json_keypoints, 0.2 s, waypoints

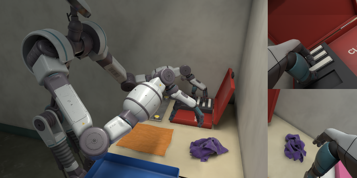R 695 -16 211, 0 0 -100, 100 0 0, 119, tips 21 -14 152, 30 130 154, 6 130 155. L 730 600 58, 5 0 -100, -100 5 -5, 16, tips 22 -37 153, 30 -74 154, 6 -73 154. Base. Camera 785 -1063 802, -30 87 -38, 94 33 0
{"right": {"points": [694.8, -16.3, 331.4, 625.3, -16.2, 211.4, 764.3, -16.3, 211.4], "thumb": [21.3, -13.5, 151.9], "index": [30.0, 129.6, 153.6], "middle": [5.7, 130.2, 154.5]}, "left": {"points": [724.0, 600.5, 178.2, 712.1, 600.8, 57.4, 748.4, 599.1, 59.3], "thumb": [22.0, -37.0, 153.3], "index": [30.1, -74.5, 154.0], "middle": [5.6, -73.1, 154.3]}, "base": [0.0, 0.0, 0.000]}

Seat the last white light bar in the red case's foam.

{"right": {"points": [694.6, -16.1, 331.0, 625.1, -16.1, 211.0, 764.1, -16.1, 211.0]}, "left": {"points": [724.4, 600.7, 178.1, 712.0, 600.9, 57.3, 749.1, 599.1, 59.2], "thumb": [22.1, -37.4, 153.0], "index": [30.1, -74.9, 154.1], "middle": [5.6, -74.7, 154.3]}}
